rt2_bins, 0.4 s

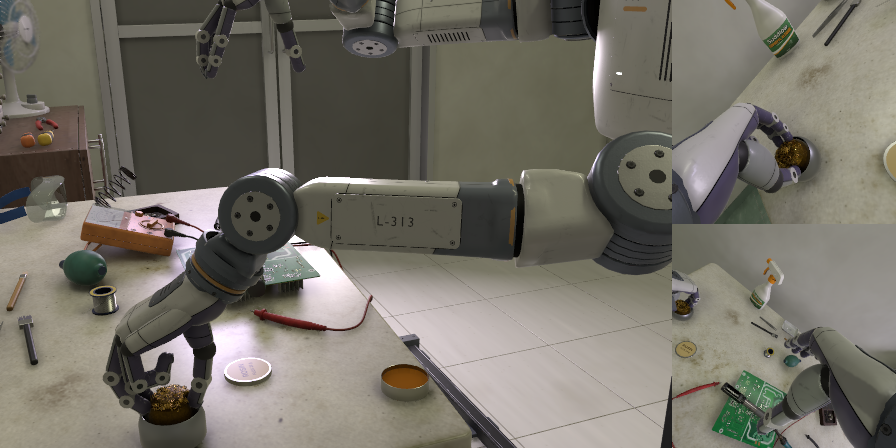R 589 -209 1063, 0 0 -100, 100 0 0, 96, tips 15 -12 123, 21 106 124, 4 106 125, -13 107 122, -28 104 102. L 759 67 774, 1 0 -100, -96 29 -1, 34, tips 15 -21 125, 24 -70 126, 6 -70 125, -10 -41 65, -21 -39 59. Camera 799 686 1147, -32 -89 -31, -94 34 -2

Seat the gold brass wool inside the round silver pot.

0 128 128 128 128 128 128 0 128 128 128 128 128 128 128 128 128 128 128 128 128 128 128 128 128 128 128 128 128 135 128 136 128 128 120 128 128 120 128 128 128 129 128 128 129
